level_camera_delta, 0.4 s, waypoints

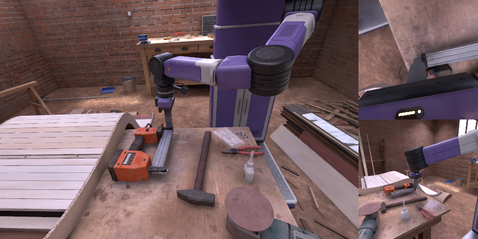R -70 417 625, 0 100 0, -12 0 -99, 0. Camera 465, -3 53 85, 100 7 0

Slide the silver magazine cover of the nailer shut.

R499500497500500500500
